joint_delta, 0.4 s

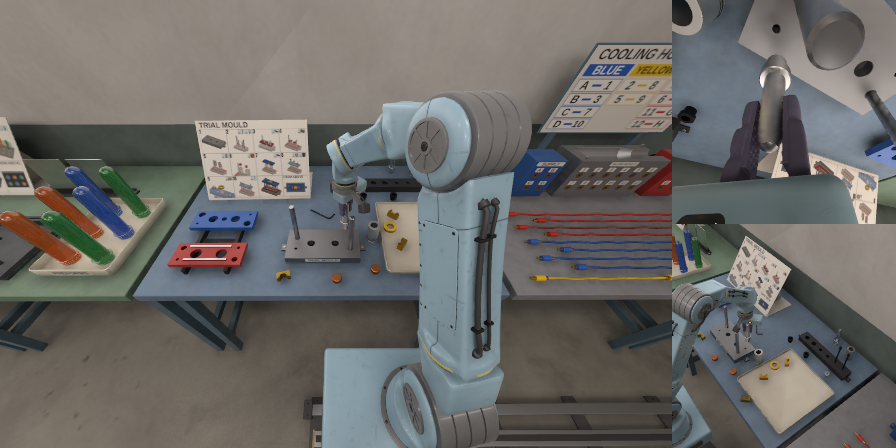R joints -10 25 13 102 -23 62 -37, 520 161 138, 1 0 -100, -71 70 0, 18. Torso joints 429. Base. Head 0 47. Camera 19 185 616, 68 0 -73, 0 -100 0

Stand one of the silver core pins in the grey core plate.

R456473510572514449577482 B500500500 E499500
